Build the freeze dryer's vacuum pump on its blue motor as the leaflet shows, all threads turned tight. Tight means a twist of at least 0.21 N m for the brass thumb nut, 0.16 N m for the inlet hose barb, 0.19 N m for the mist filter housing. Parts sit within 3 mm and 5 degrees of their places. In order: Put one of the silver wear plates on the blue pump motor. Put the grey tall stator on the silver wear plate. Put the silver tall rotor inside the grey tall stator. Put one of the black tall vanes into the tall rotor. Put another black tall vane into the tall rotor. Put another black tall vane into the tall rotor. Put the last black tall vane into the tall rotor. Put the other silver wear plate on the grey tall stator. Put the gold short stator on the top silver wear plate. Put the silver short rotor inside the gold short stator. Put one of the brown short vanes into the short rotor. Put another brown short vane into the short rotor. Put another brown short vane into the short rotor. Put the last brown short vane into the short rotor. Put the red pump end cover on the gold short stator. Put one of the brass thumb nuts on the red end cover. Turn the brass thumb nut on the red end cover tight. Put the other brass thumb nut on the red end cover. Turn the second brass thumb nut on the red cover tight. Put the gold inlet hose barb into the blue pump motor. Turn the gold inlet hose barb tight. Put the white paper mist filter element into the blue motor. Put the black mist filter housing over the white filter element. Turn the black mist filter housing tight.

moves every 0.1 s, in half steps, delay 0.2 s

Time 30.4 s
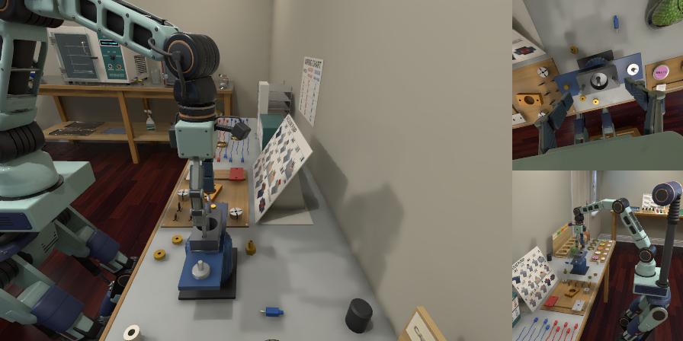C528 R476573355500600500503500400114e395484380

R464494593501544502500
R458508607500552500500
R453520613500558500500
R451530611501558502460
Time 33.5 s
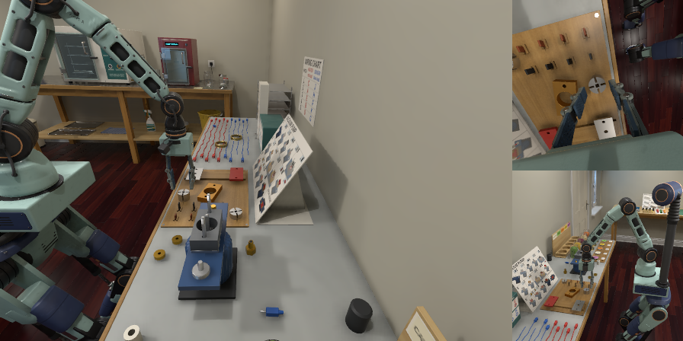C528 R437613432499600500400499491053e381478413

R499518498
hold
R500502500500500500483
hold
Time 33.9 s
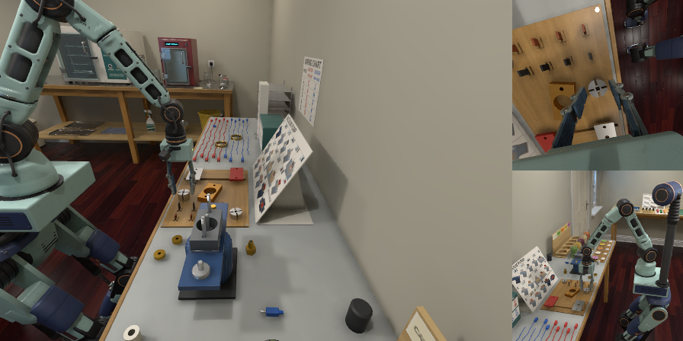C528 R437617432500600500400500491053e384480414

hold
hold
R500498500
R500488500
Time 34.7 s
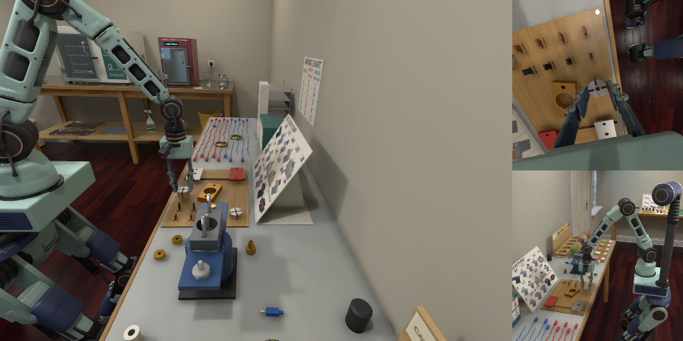C528 R437613432500600500400500491041e382479413

R528408441
R537416422501502502500
R542422412
R543430409
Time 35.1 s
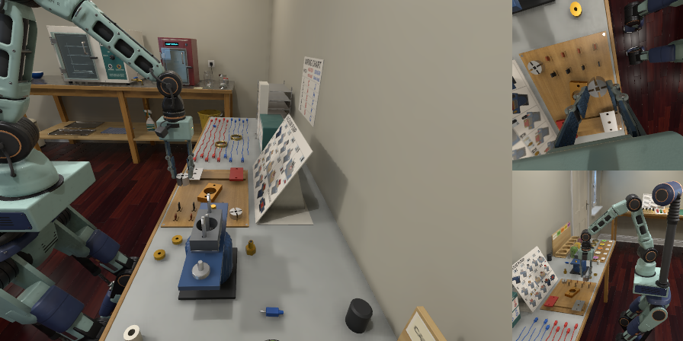C528 R442594423500600501400500491041e373473406

R543430409498502501500
R543428409
R545428407
R545436407499502498500
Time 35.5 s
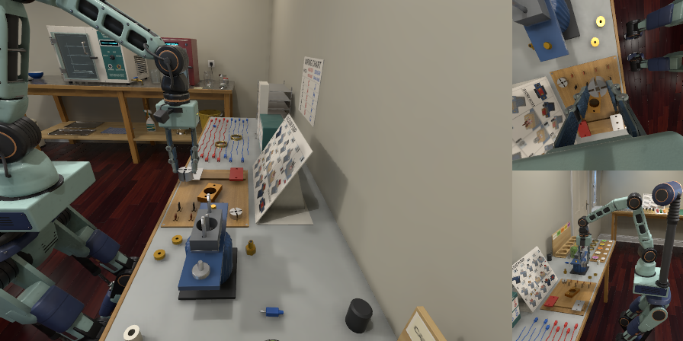C528 R452578403499600501400499493041e372472400

R547442402
R548452397498502501500
R551462394
R552476396
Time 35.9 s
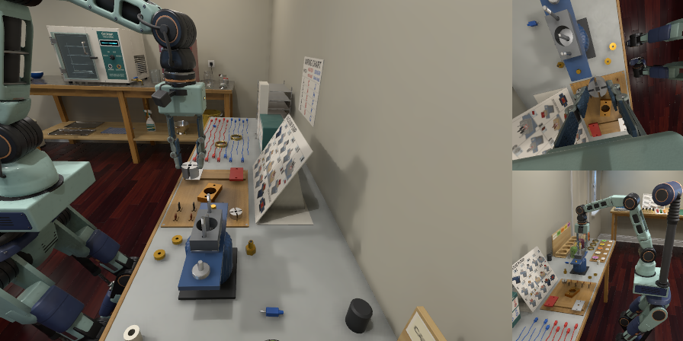C528 R462564382499600501400499494041e377473396

R549486401
R541500416498502499500
R531516436
R519536465
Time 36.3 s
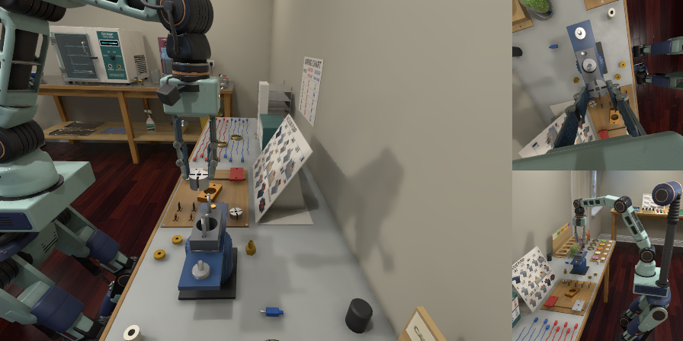C528 R473559360498600501400498495041e391480390

R508546485
R501540498499500498500
R498526501
R498512501
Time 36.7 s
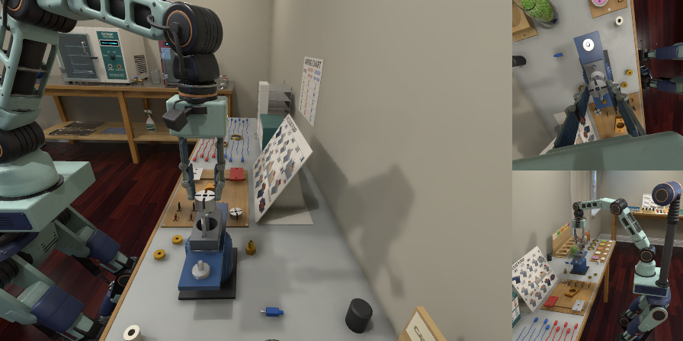C528 R477568353499600500400499495041e397485386

hold
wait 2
R501500502
R501504502
R501508502
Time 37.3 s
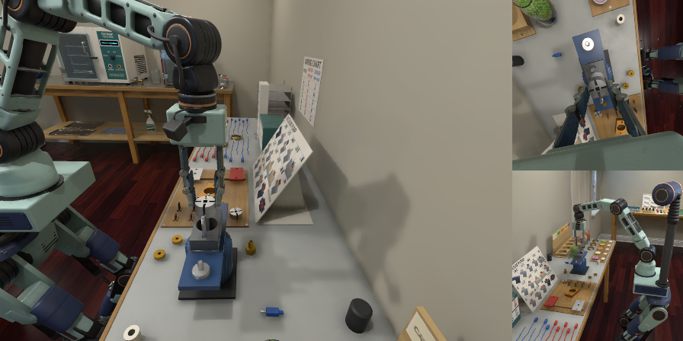C528 R477570353499600500400499495041e397485386

R501510502
R500508500
R500508500
R500508500
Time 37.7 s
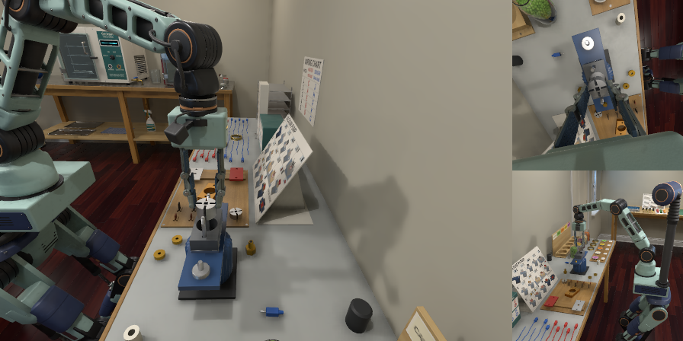C528 R477572354499600500400499495041e398485386

R500510500
R500510500
R500508500
R500508500
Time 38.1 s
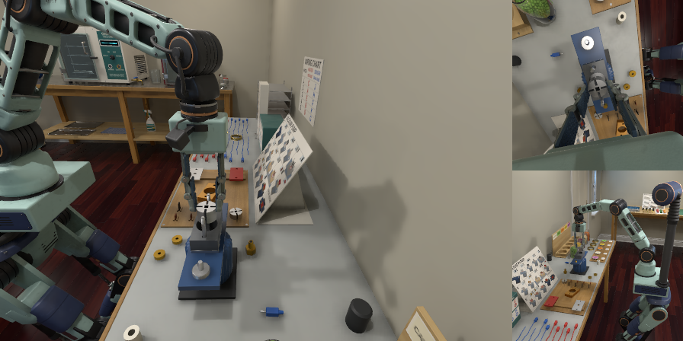C528 R477574354499600500400499495041e398486386

R500508500
R498510501
R500510500
R500508500
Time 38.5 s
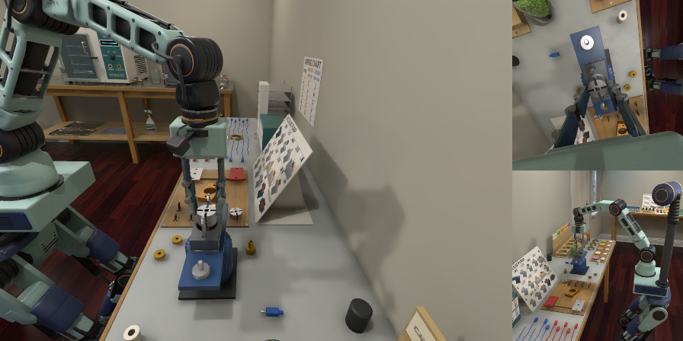C528 R477577354499600500400499495041e399486386

R500508500
R500510500
R500510500
R500508500
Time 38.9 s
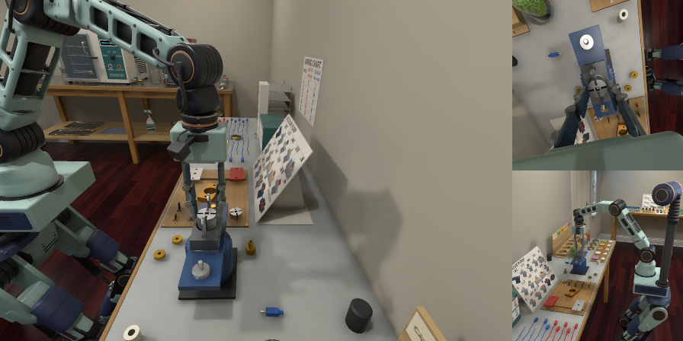C528 R477579354499600500400499495041e399486386

R500508500
R500510500
R500510500
R498508501
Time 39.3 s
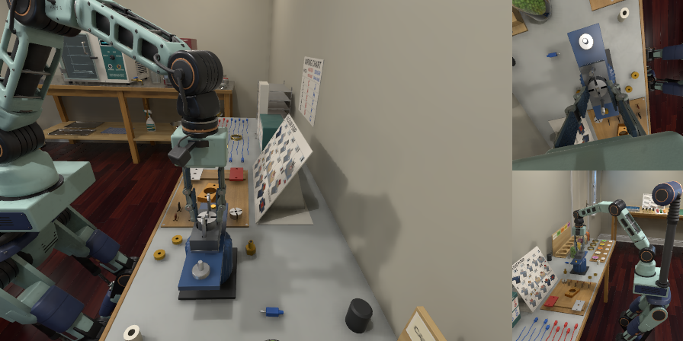C528 R477581354499600500400499495041e400487386

R498508501
R500506500
hold
hold
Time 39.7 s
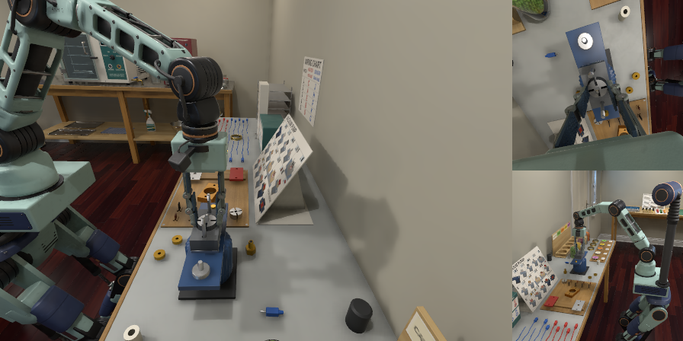C528 R477584354499600500400499495041e400487386

hold
R500500500500500500510
hold
hold
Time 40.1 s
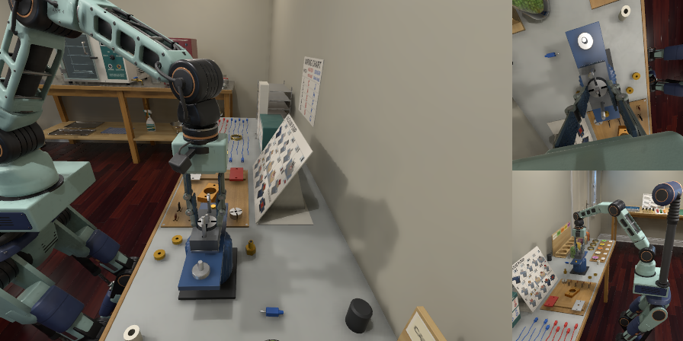C528 R477584354499600500400499495041e401487386

hold
R498494501
R498482501
R500460500
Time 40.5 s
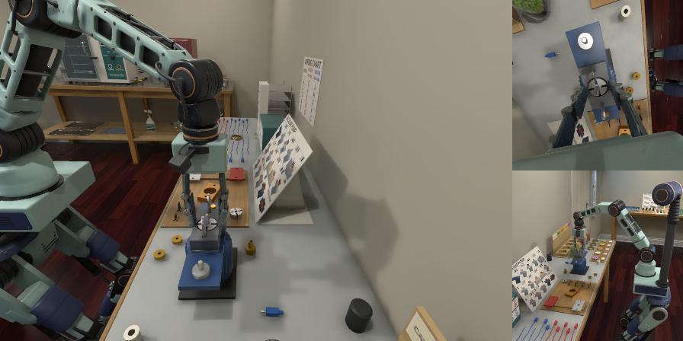C528 R477584354499600500400499495051e401487386

R501436502
R502424508
R500428519
R498450542
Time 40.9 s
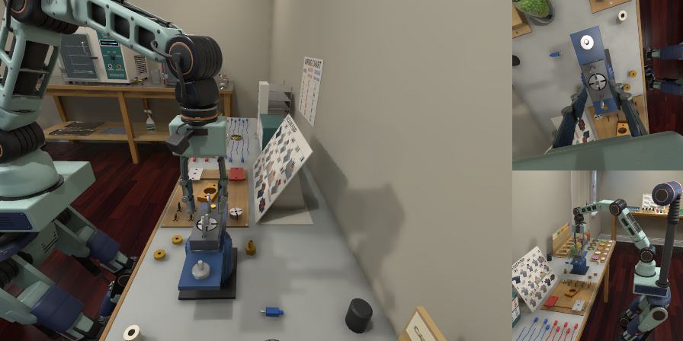C528 R477573354499600500400499495051e398486386

R500472575
R501492600500500500500
R499502613
R499514620
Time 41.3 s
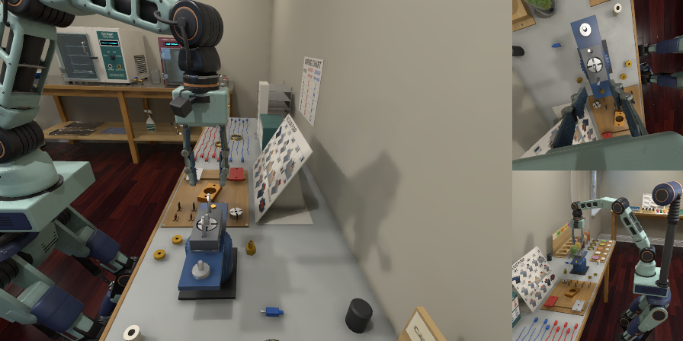C528 R477564366499600500400499496051e394483390

R500530615
R499552607502500499468
R500572594
R500586582
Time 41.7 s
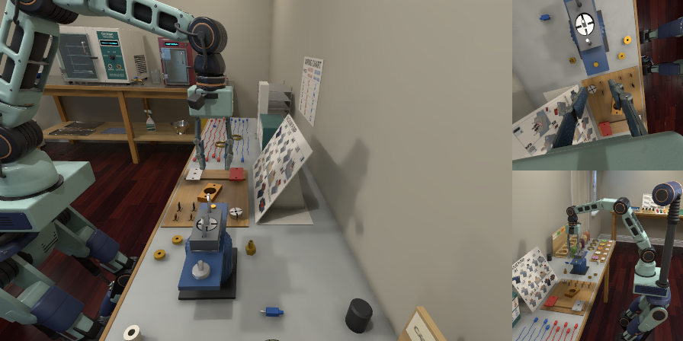C528 R476569391500600500400500496051e391481399

R500598575
R501600565
R501596556
R500588546
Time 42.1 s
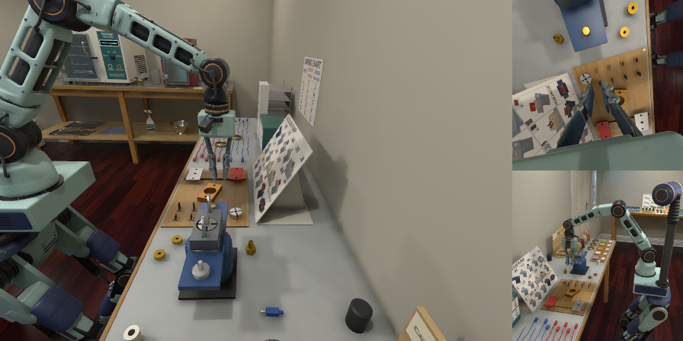C528 R476589409499600500400499496019e395484406

R499578532
R500556513
R499536504
R500518500
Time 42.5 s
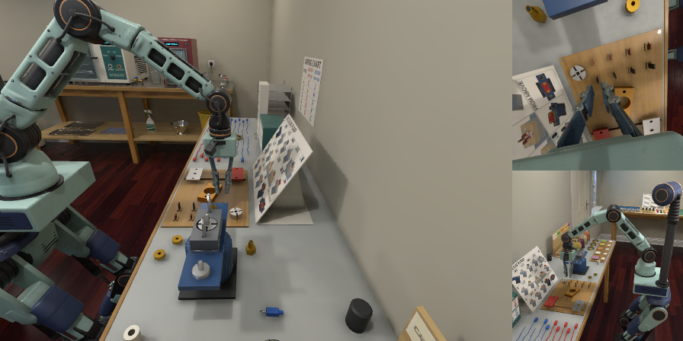C528 R476607418499600500400499496019e401490412

R500508500500500500500
hold
hold
hold
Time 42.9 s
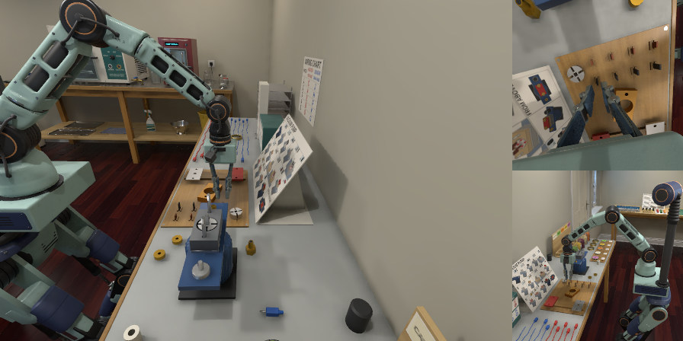C528 R476611418499600500400499496019e403492412

R500508500
R500516500
R498526501
R499530502
R501526502
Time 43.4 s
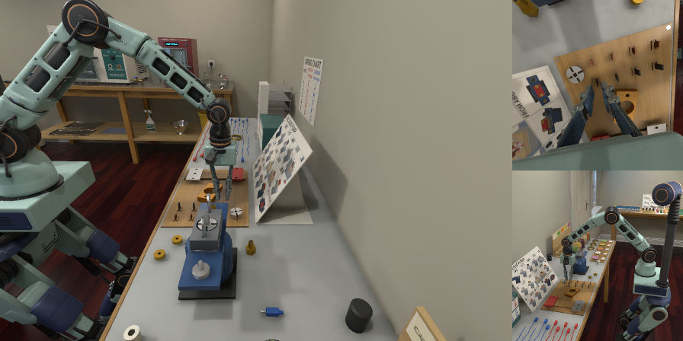C528 R476613418499600500400499496019e404493413

R502516499
R499508498502500499500
R500502500502500499481
hold
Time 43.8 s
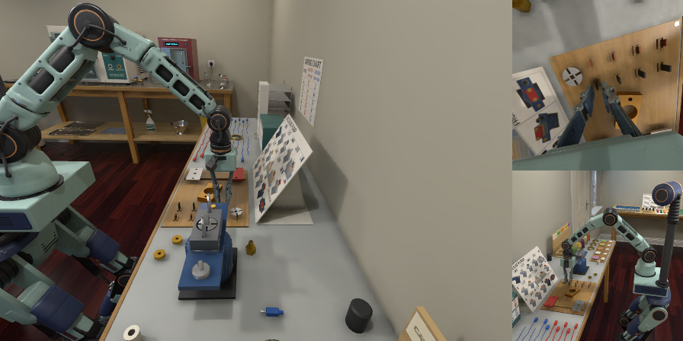C528 R476618418499600500400499496019e406495413

hold
hold
hold
hold
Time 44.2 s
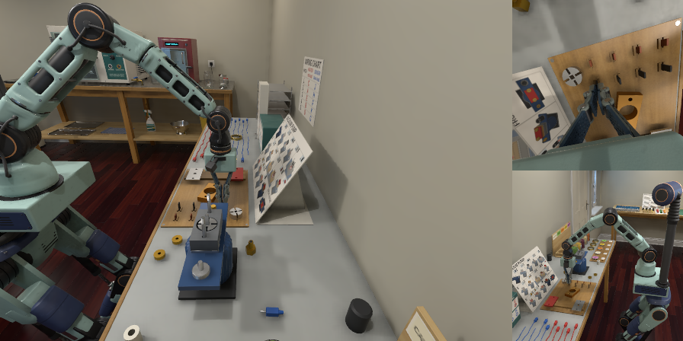C528 R475618418499600501400499496003e406495413

R500498500
R500490500
R500480500
R499462498
R499442496
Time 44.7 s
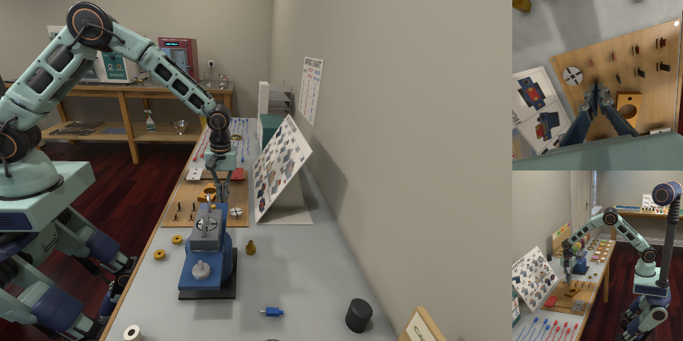C528 R476617418500600501400500496003e406495413

R499418484
R501402468
R501398449
R499404435
